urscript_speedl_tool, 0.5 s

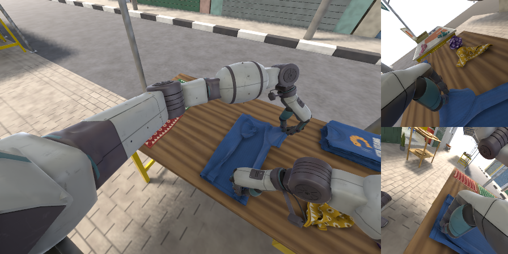R 187 580 195, 0 100 0, -84 0 55, 0, tips 16 48 153, 26 58 153, 6 65 155. L 432 508 443, 0 100 1, -83 0 55, 0, tips 23 -53 151, 31 -71 155, 6 -64 152. Base. Head 30 48. Camera 1417, 0 74 67, 100 0 0

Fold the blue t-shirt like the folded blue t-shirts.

speedl(in_tool([0.000, 0.000, 0.000, 0.00, 0.00, 0.00]), a=5) # right
rq_move(255) # right
set_thumb([0.000, 0.000, 0.000]) # right
set_index([0.000, 0.000, 0.000]) # right
set_middle([0.000, 0.000, 0.000]) # right
speedl(in_tool([0.000, -0.099, 0.018, 0.00, 0.00, 0.00]), a=5) # left
rq_move(255) # left
set_thumb([0.000, 0.000, 0.000]) # left
set_index([0.000, 0.000, 0.000]) # left
set_middle([0.000, 0.000, 0.000]) # left
set_base([0.000, 0.000, 0.000])
set_head([0.00, 0.00])
